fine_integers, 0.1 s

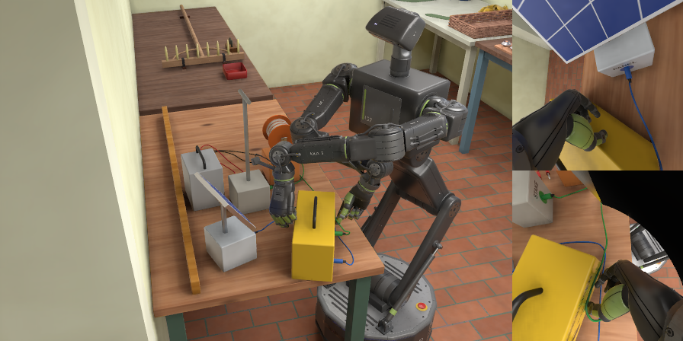R 389 112 893, 75 8 -65, -49 -59 -64, 17, tips 15 24 125, 16 68 125, 6 44 74, -10 40 66, -22 39 59. L 541 46 936, -47 2 -88, -83 -36 43, 16, tips 15 -25 124, 15 -68 125, 6 -44 75, -10 -40 66, -21 -39 60. Base. Camera 1345 998 1891, -50 -69 -53, -80 60 -3
38919,11193,89326,-22650,10934,-9832,1726,1497,2385,12475,1551,6823,12514,622,4397,7392,-955,4019,6619,-2163,3930,5915,54143,4633,93629,23220,-16011,-5976,1566,1466,-2531,12394,1478,-6812,12505,624,-4383,7455,-996,-4017,6614,-2084,-3870,5982,0,0,0

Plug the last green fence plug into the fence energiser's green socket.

38666,11539,89317,-22649,10932,-9832,1775,1498,2327,12479,1527,6857,12517,618,4394,7398,-956,4013,6551,-2154,3941,5896,54147,4615,93635,23227,-16013,-5976,1560,1490,-2515,12392,1456,-6843,12504,614,-4296,7446,-1004,-4022,6681,-2061,-3930,5924,-2,-13,-1
